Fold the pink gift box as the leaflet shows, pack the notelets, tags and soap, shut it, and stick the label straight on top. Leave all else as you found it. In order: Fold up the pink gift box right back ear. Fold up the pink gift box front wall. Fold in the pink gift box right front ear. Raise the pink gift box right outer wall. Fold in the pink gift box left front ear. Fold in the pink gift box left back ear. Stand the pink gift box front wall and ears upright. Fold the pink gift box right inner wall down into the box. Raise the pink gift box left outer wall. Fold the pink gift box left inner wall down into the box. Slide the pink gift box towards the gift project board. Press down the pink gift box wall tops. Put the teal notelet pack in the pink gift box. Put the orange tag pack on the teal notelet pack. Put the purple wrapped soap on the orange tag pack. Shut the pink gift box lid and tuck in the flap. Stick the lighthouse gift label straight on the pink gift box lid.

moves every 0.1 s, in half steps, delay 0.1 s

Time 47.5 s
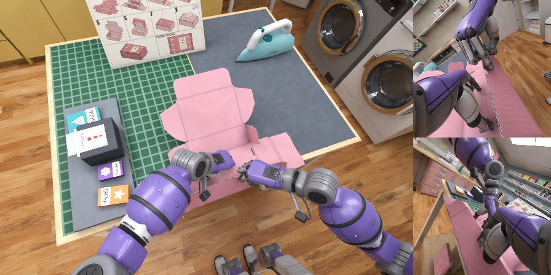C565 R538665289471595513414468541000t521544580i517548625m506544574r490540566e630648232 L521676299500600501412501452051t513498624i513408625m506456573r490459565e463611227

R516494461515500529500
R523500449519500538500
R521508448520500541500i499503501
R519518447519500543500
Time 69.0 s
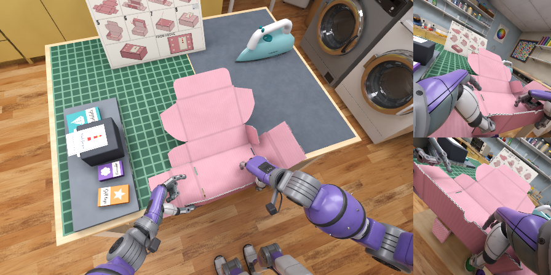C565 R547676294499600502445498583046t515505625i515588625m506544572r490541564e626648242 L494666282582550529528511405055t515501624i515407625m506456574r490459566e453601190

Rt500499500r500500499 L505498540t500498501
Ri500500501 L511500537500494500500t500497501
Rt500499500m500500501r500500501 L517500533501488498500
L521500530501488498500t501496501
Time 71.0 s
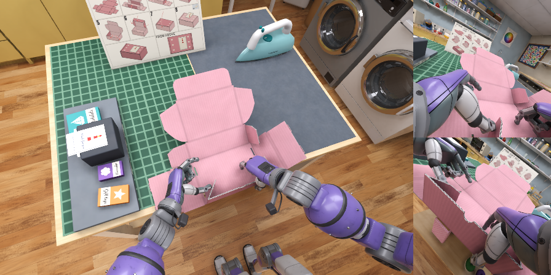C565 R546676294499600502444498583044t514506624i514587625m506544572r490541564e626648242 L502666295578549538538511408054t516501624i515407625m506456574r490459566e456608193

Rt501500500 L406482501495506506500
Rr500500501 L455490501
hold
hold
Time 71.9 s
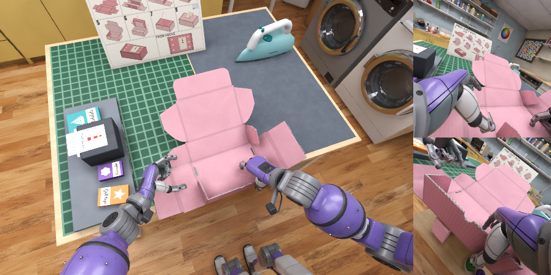C565 R547676294499600502445498583045t515506624i515588625m506544573r490541565e626648242 L487663295578553534534510406053t515500624i515407625m506456574r490459566e452600196

hold
L482500509487506498500e494484522
L463498518472512498500e486462547
L447498523461516497500
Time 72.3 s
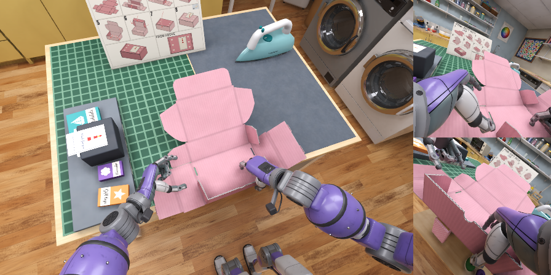C565 R547676294499600502445498583045t515506624i515588625m506544573r490541565e626648242 L485663296579554529531505405053t515500624i515407625m506456574r490459566e451596201

L444504524455518496500
L448514530455518496500
L464540543459516493500
L494554548469512485500
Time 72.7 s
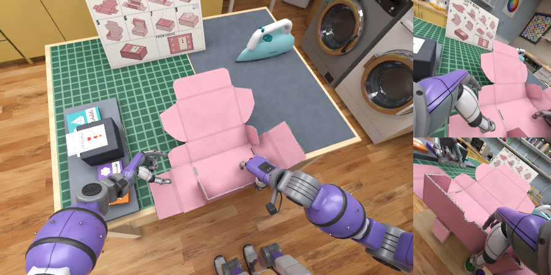C565 R547676294499600502445498583045t515506624i515588625m506544573r490541565e626648242 L475665300583556502519475405053t515500624i515407625m506456574r490459566e452593220

L536542544486504478500
L555520529497496479500
L537492502
L514474480504494502500
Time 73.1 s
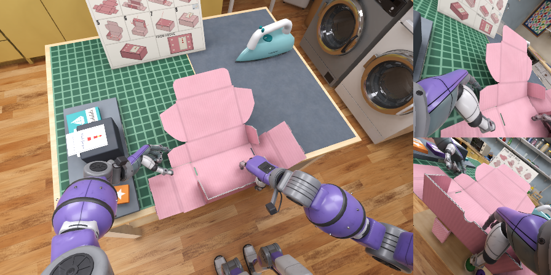C565 R547676295499600502445498583045t515506624i515588625m506544573r490541565e626648242 L482671307590543495512464408053t515500624i515407625m506456574r490459566e458600229

L511468468506490510500
L521468466509488513500
L532470466511486514500
L535474473511486514500
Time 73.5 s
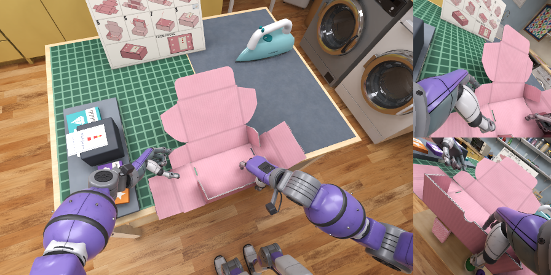C565 R546676294499600502445498583045t515506624i515588625m506544573r490541565e626648242 L484666302587549502519468407054t515500624i515406625m506456574r490459566e452593218

L538478481509488509500e486470464
L541484489506492505500i500502500e492476485
L542490496505494503500i500503501e495486496
L543492503505494503500i501504501
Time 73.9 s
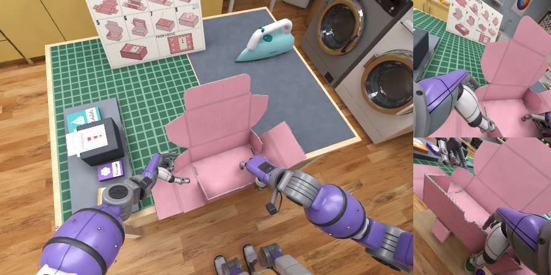C565 R547676294499600501445498583045t515506624i515588625m506544573r490541565e626648242 L493661298582555514531477408054t515500624i514404625m506456574r490459566e449586210

L543496507503492504500
L544500515501490503500i501505501
L543504521499490502500i501504501
L543512525499490502500
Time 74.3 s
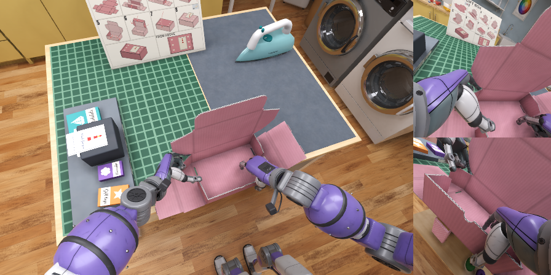C565 R547676294499600502445498583045t515506624i515588625m506544573r490541565e626648242 L499660299580557520537480409053t515500624i515406625m506456574r490460566e449586211

L543516530499490502500e512530526
L543524530499490502500e516540526
L541532531497488501500i500502500r500500501e519544529
L533532527499490502500
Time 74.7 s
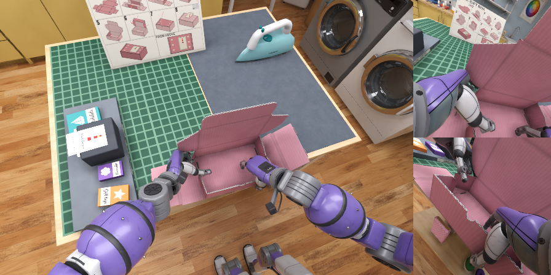C565 R547677295499600502445498584045t515506624i513588625m506544573r490541565e626648242 L506663306577558528546480414053t515500624i516407626m506457573r490460566e451592217

R499512497 L525528517m500499503
L508504506500502500500
L488482483501510498500
L471468464501518498500i500501500m500500501
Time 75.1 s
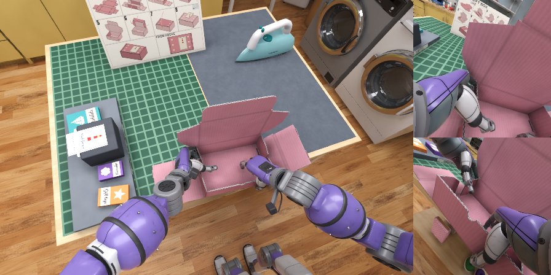C565 R547677295499600502445498583045t515506624i513588625m506544573r490541565e626648242 L510667308575559530549479415053t515500624i515407626m506456574r490460566e453595219

L452468457502522496500
L448476461502518496500
L467490477501510498500
Li500504500m500500499
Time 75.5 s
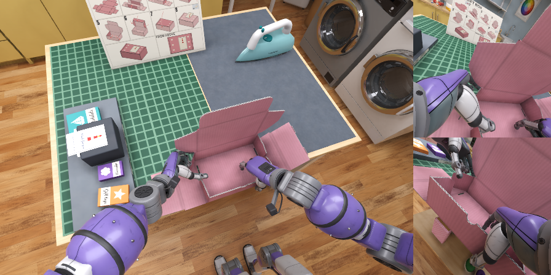C565 R547676294498600502444498583045t515505624i515586625m506544573r490541565e627648241 L502661300580556520538479410054t515500624i515405625m506456575r490460566e449587212

hold
hold
hold
L474498516503500484500i500503501
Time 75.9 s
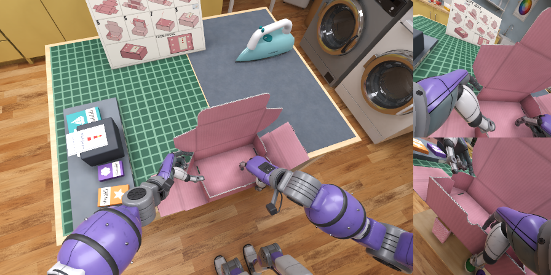C565 R547676294499600502444498583045t515505624i515586625m506544573r490541565e626648242 L500660299580556519536479409053t515500624i515407625m506456574r490460566e449586211

L449494533507496468500
L443498539508494460500i500500501
L455504538511492459500i500498500
L472514540511490459500
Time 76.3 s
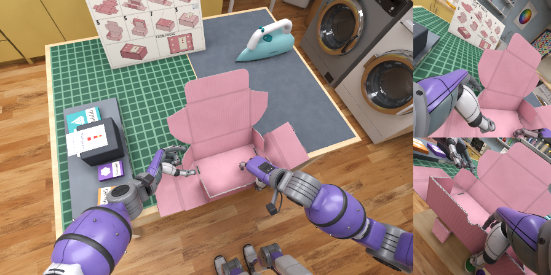C565 R546676294499600502444498583044t515505624i515586625m506544573r490541565e626648242 L492659305590536523533476409053t515500624i515408626m506456574r490460566e451595213

L489522537511488459500
L517526530510488465500
L538524518509490473500
L544504492
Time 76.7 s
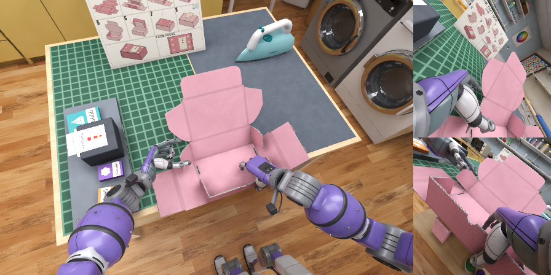C565 R546676294499600502444498583044t515505624i515586625m506544573r490541565e626648242 L492662312594509532533474409053t515500624i515407626m506456574r490460566e458608218

L536486466502498496500
L525478452
L523484451
L523492458
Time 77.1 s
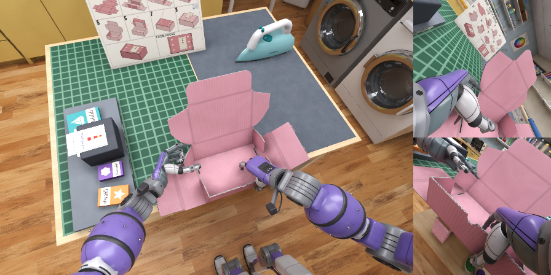C565 R546676294499600502444498583044t515505624i515586625m506544573r490541565e626648242 L499659305594505534534474410054t515500624i515406625m506456574r490460566e455606209

L520498463i501502500
L521502466
L521504466i500504500
L521508466i500506501
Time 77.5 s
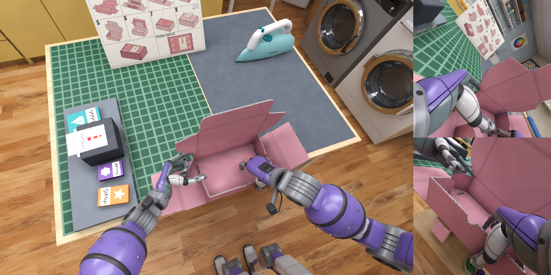C565 R546676294499600502444498583044t515505624i515586625m506544573r490541565e626648242 L502659298594506535535474410056t515500624i516401624m506456574r490460566e454605203

L521510470503502499500i499511502
L518516476512504503500i498515503
L516520485522504509500i497519503
L515524492531504510500i497522504
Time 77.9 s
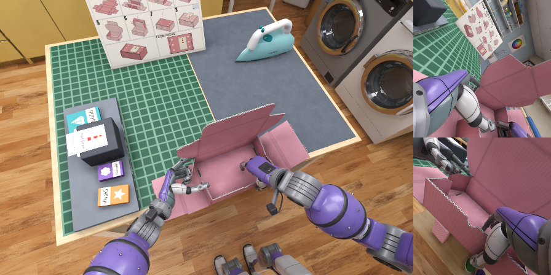C565 R547676294498600502444498583044t515504624i515584625m506544573r490541565e627648241 L504660293593506536536482409060t515500624i518394623m506456574r490460566e456608199

L514524494531504510500i497525504
L514520494519506507500i497527503
L515516496i497530503
Li498532503
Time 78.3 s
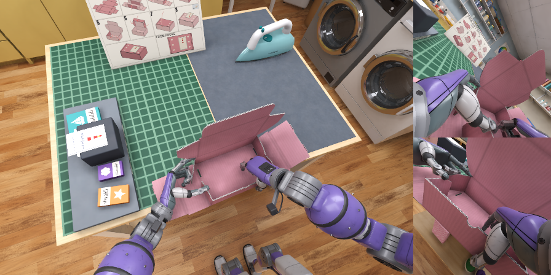C565 R547676294498600502444498583044t515504624i515584625m506544573r490541565e627648241 L504662293593505537537502407059t518500624i516395623m506456574r490460566e459613200

L516514494t495499500i498533502
Li499535502
Lt494498501i499536502
Lt493501501i499535503
L512514494t492503500i499532504
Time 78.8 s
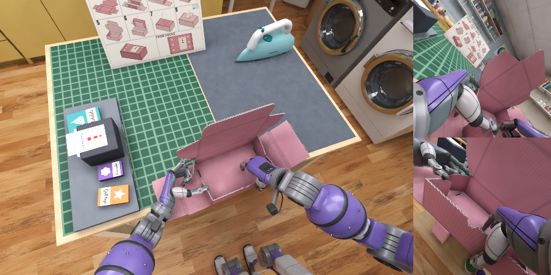C565 R547676294498600502444498583044t515504624i515583625m506544573r490541565e627648241 L503662293593504537537502407060t518502624i515398624m506456574r490460566e459613200

L508514497t492503500
L507514499t491503499i499529503
L507514499
Lt493501499i499515502
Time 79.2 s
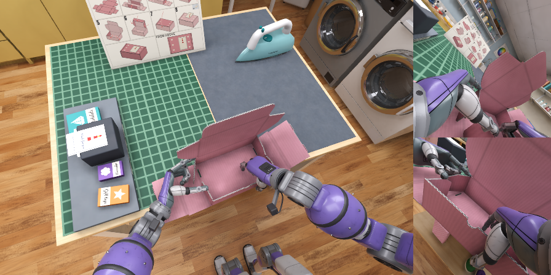C565 R547676294498600502444498583045t515504624i515583625m506544573r490541565e627648241 L502662294593504537537501407061t518506625i515403626m506456574r490460566e459613201

Lt496495501i500507501m500500499r500500499
Lt497493502i500505501m500500497r500500497
Li499506501
Lm500500497r500500497
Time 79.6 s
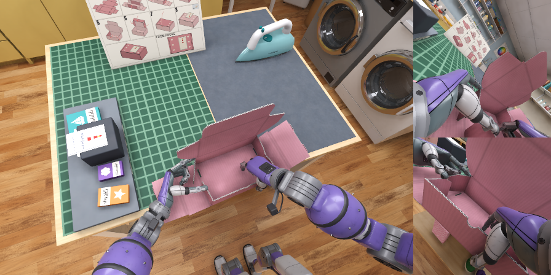C565 R547676294498600502444498583045t515504624i515584625m506544573r490541565e627648242 L502663293593505536536501407060t520503626i517401626m506456572r490460564e459613201

Lm500500497r500500497
Lr500499498
hold
L508508502496504500500
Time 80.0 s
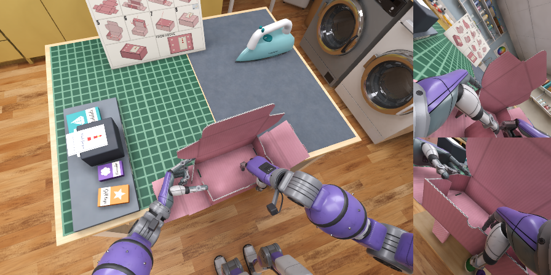C565 R547676294498600501444498583045t515504624i515584625m506544573r490541565e627648242 L502663293593505536536501407059t520502626i517400626m506456569r490459561e459613201

L508504502488504497500
L509500500481502493500
L512502499485494495500
L516506499492488498500
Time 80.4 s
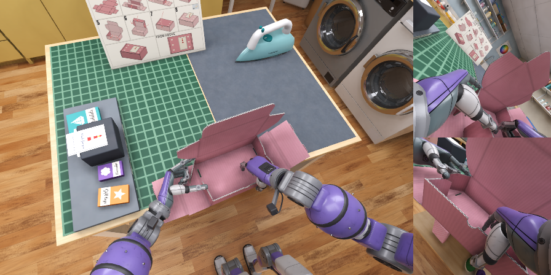C565 R547676294498600501444498583045t515504624i515584625m506544573r490541565e627648242 L502662294593505536537493407057t516500626i517400626m506456569r490459561e458611200

L514512498505492503500
L512514499514498507500t500499500
L509514500513502506500
hold
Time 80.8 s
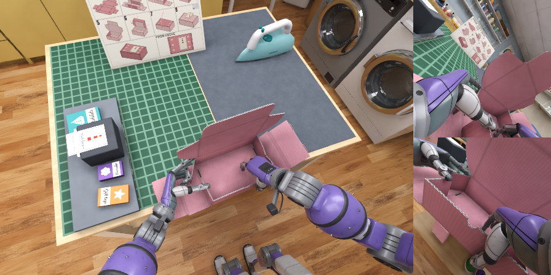C565 R547676294498600501444498583045t515504624i515584625m506544573r490541565e627648242 L503663294590505543543500410056t519499627i516400625m506456569r490459561e460614198

Li499509502
L509508500497502501500
hold
hold
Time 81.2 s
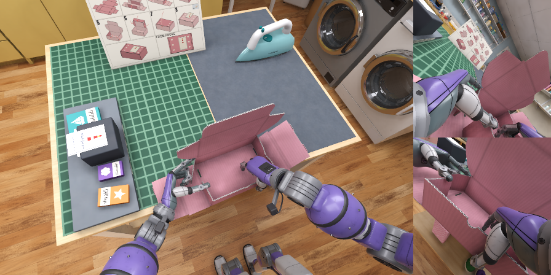C565 R547676294498600502444498583045t515504624i515584625m506544573r490541565e627648242 L503663294590505543543501410055t520498627i516400626m506456569r490459561e460614198

R514496502495496496500
R528476502495492496500t501501501i500504501m500500501
R523444502t500498500i500505500r500500501
R512416499500496500500t500497500i500505500m500500501
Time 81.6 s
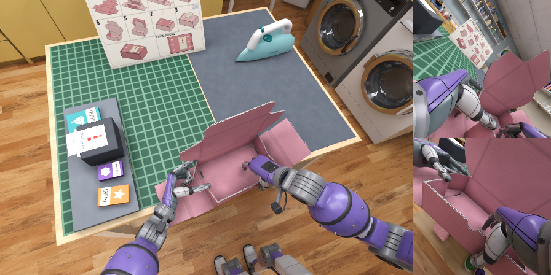C565 R550673294500600500441500581045t515505624i515587626m506544573r490541565e629647244 L504664294590505543543500410052t516499626i515407627m506456569r490459561e460615198

R509400500507494503500t500497500m500500501
R516400508514488509500
R535418528514486511500t500499500
R553436550512488512500 Lt499499500i500502500m500500499r500500499
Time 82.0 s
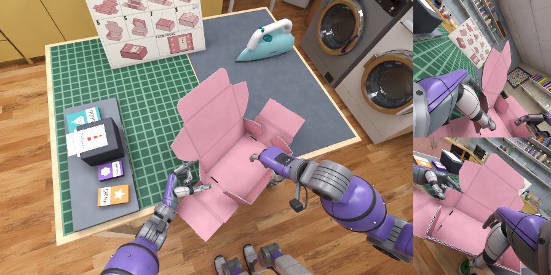C565 R553653296495600507437491577051t515501624i515591625m506544574r490541566e632645250 L504664294591505542542500409052t516499626i515408627m506456569r490459561e460615199

R560448560510490511500 Lt500497500i501504500m500500498r500500498
R561448563511490510500 Lt500496500i501504500
R561448563513488511500 Lt500495500i500505500m500499498r500499498
R555454562511490510500 L500502500i500502500m500500497r500499498
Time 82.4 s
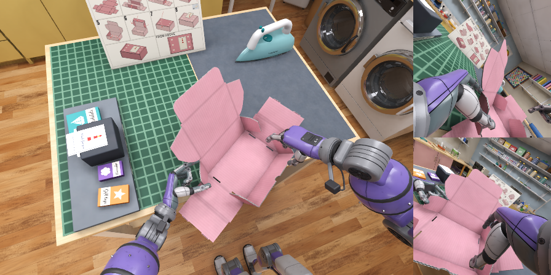C565 R565641309486598514432480571051t515501624i515591625m506544574r490541566e645639256 L504664294591505542542500409046t515496626i515413627m506456567r490459559e460615199

R530468572507494508500 Lt500501500i500498500m500500497r500499498
R497486581 Lt500504499i500494499m500500498
R477498580500500500500 Lt500512498i500487498m500500506r500501505
R471502568 Lt500510498i500487497
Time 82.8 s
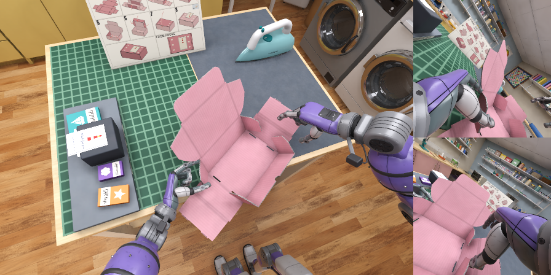C565 R569635324481597518430474567051t515501624i515591625m506544574r490541566e646635265 L505664294591505542542500409048t515496626i515410627m506456564r490458557e460615199

R481502540 Li500490498m500500506r500501506
R497500510502498501500 Li500498500m500500506r500501505
R530500470502492501500
R558500444502484501500 Li500503501m500500503
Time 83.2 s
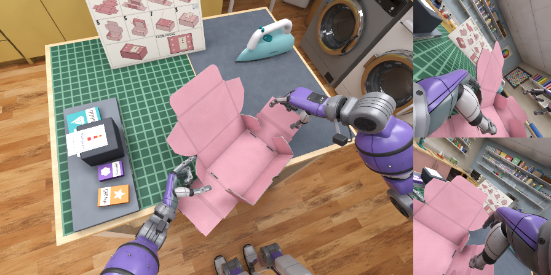C565 R566636331482597518430475567051t515501624i515591625m506544574r490541566e643634269 L504664294591505542542500409063t515505624i515398625m506456572r490459564e460615199

R576504443505470509500
R581508457509460518500
R585510468511454523500e603454421
R582512473510454525500e573462431
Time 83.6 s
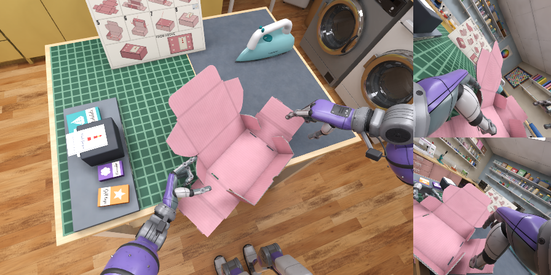C565 R579636321473595517420468551051t515501624i515591625m506544574r490541566e662629256 L504664294591505542542500409062t515505624i515401626m506456575r490460566e460615199

R577526484509460522500e538482445
R568544493507468517500
R555570502505476513500
R534590508503484508500
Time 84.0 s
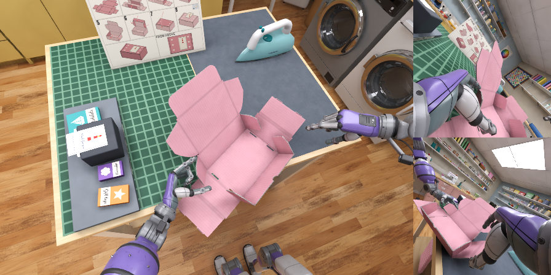C565 R596643317453587513416451522051t515501624i515591625m506544574r490541566e671626243 L504664294591505542542500409062t515505624i515401626m506456575r490460566e460615199

R500598500500492504500
R472590489
R473556487
hold
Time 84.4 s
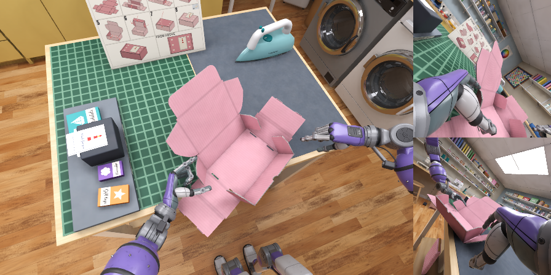C565 R596660317449586510416448518051t515501624i515591625m506544574r490541566e665631242 L504664294591505542542500409062t515505624i515401626m506456575r490460566e460615199

Li500500499
hold
hold
hold
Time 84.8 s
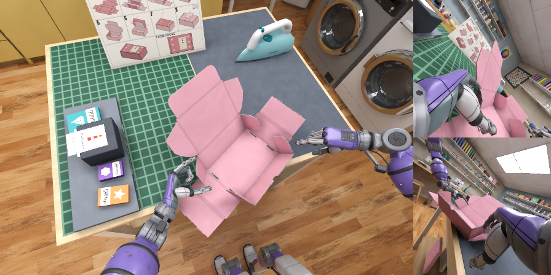C565 R595662316450586511416449518051t515501624i515591625m506544574r490541566e664632241 L504664294591505542542500409061t515505624i515401625m506456575r490460566e460615199

hold
Li500500501
hold
hold
hold
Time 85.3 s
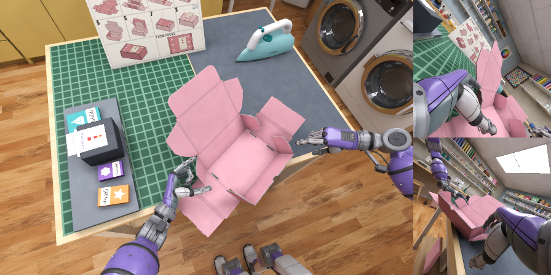C565 R595662316450586510416449518051t515501624i515591625m506544574r490541566e664632241 L504664294591505542542500409062t515505624i515400626m506456575r490460566e460615199

L498498499
L499498497
R500498500
hold
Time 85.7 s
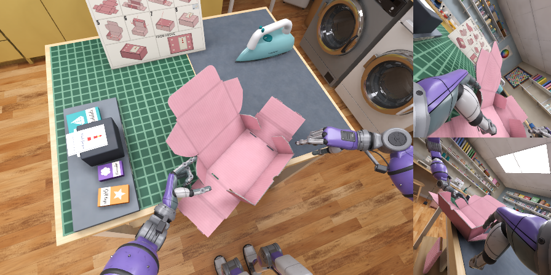C565 R595662316450586510416449518051t515501624i515591625m506544574r490541566e664632241 L504664293591505542542500409062t515505624i515401626m506456575r490460566e460615198

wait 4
L498500499
hold
hold
hold
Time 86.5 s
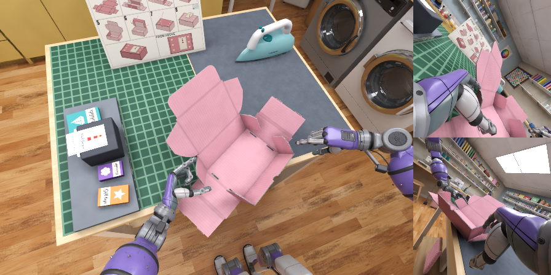C565 R595662316450586510416449518051t515501624i515591625m506544574r490541566e665632241 L504664293591505542542500409062t515505624i515401626m506456575r490460566e460614198

R499498488491506505500t500502500i500498500 L503458495501502503500t500495500i500504500
R498496477482514509500t500509501i500492501m500500499r500500499 L506424492501504507500
R499492470478516509500t500503500i500498500m500500499r500499500 L514432498500510522500
R498494468476518508500t500509500i500492500m500500498r500500499 L525462508502520537500t500498500i500499500
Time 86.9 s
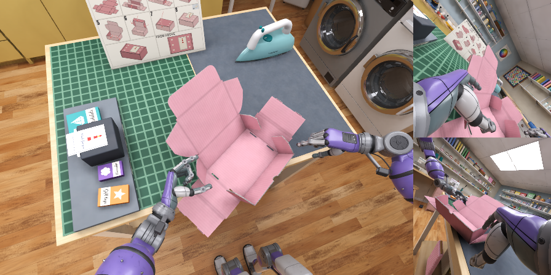C565 R594661312447584506420447530043t515507625i515586626m506544574r490541565e665632236 L506653292591512539539503408055t515500624i515405626m506456575r490460566e455607195

R499494470478518509500t500498499i500503499m500500501r500500501 L532484516502524546500t500493501i500505501m500500499r500500499
R497496470478516509500t500497500m500500501 L534490517503526548500t500499500i500501500m499500500r500500499
R499494470478516509500 L535490515504526551500t500497500i500501500m500500499
R499494470478518509500 L537488516504526551500t500493500i500505500m500500498r500500498
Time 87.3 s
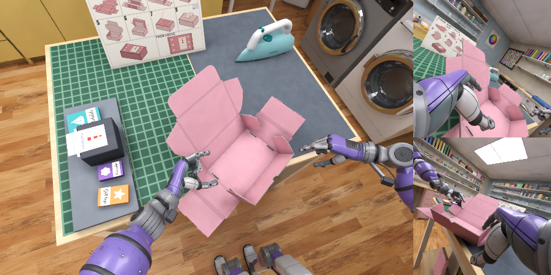C565 R594659305442581499428449548046t515505624i515589625m506544574r490541566e667631228 L513652295587543523518516403051t515497625i515407626m506456574r490460565e452600201

R497494470478518509500 L537490516502526550500t500487500i500512501m500500497r500500497
R497494470476518508500 L539490516502526550500t500504500i500499499m500500501r500500501
R498496472478516509500 L537492516503524548500
R498496472478516509500 L537490516503524548500
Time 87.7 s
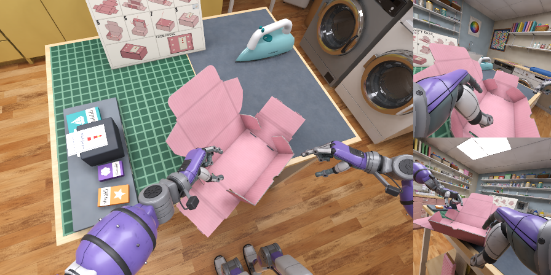C565 R593658299436577494439454564047t515504625i515589625m506544574r490541566e668630220 L520651298570570511494520402048t515495625i515409626m506456574r490460565e450588214

R499494470478516509500 L537490516503526548500
R499494470478516509500 L539490516502526550500
R497496470478516509500 L540492515503526553500
R497496470480516508500 L539494512502526552500
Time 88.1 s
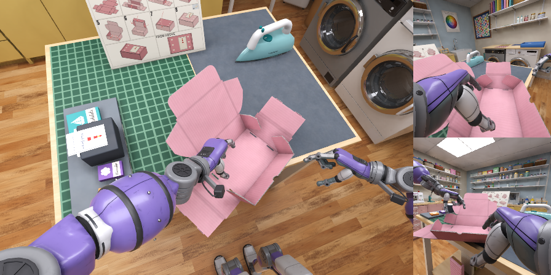C565 R592657293430571490450462578047t515504625i515589625m506544574r490541566e668627213 L527650300543590502471517406053t515499625i515407625m506456574r490460566e455567236

R487496467489512504500 L540494513503526553500
R475496470504504497500 L540496515504524551500e603404599
R463498471515498492500 L534512512502522546500e594440581
R458500473522494491500 L530534508500518536500e576484563
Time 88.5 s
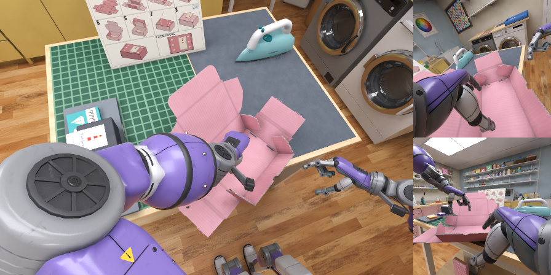C565 R588656286430571493453462580047t515504625i515589625m506544574r490541566e667626206 L534650303509600500451505413053t515499625i515407625m506456574r490460566e473549256

R454500471528492489500 L518566504501510521500e533548542
R454498471528492487500 L508592502501504507500e491600518
R454502471526492488500 L499594497e474612503
R453498473526492488500 L498568499e478588491
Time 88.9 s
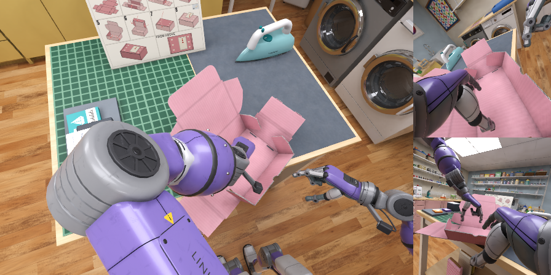C565 R578656281437577504445452569047t515504625i515589625m506544574r490541566e662628202 L536667303500600500446500416053t515499625i515407625m506456574r490460566e476564261

R456500472526492488500 L500548500e483568490
R456500472526492488500 L500540500e486556487
R454500471526492488500 L499534497e490546489
R456498472526492488500 L497520501e492532489
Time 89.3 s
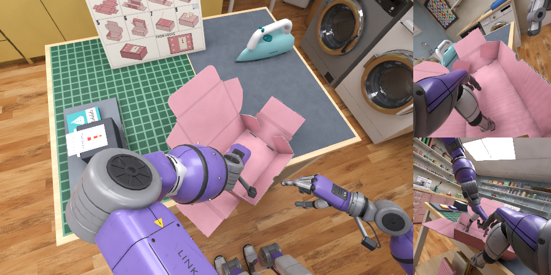C565 R569657275443581516437446556047t515504625i515589625m506544574r490541566e656630197 L536676303500600500446500416053t515499625i515407625m506456574r490460566e473576259

R470500479517494493500 L500512500500500500500e495520496
R488502492508496497500 L500508500
hold
hold
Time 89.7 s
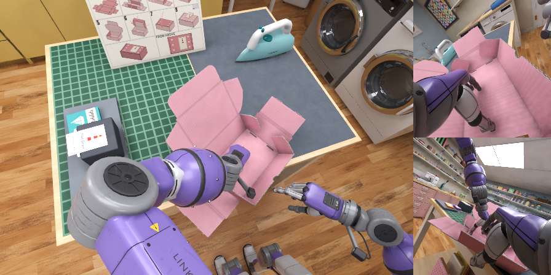C565 R566657273446581521434443549047t515504625i515589625m506544574r490541566e654630195 L536676304500600500446500416053t515500624i515408625m506456574r490460566e473578259

hold
Lt500499500
R499500502 L495508497499502502500
R495500502 L487508496499510502500e491502491
R492500503 L478508494500516500500i501499501e486500487
